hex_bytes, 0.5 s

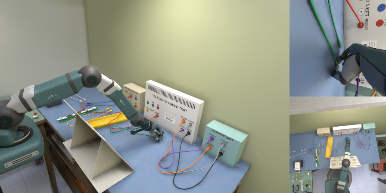R 140 719 908, 58 78 -26, 41 -1 91, 0, tips 18 35 106, 19 57 107, 6 43 68. Base. Camera 720, 2 43 90, 100 -5 0

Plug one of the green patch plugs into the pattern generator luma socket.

7BB81A6417D48067CBFE97F47B982B7F58428318018017DD800800800
